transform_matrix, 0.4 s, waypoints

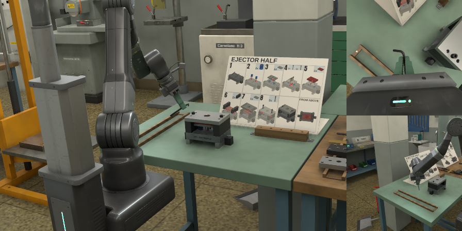R 546 69 103, 26 -36 -89, -65 -75 11, 6. Base. Camera -932 -913 652, 78 54 -31, 55 -83 -8
matrix: 0.708 -0.654 0.264 0.546 -0.557 -0.748 -0.360 0.069 0.433 0.107 -0.895 0.103; gripper: 0.006
base: 0.000 0.000 0.000

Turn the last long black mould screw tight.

matrix: 0.932 -0.154 0.327 0.518 0.056 -0.831 -0.554 0.039 0.357 0.535 -0.766 0.123; gripper: 0.000
base: 0.000 0.000 0.001
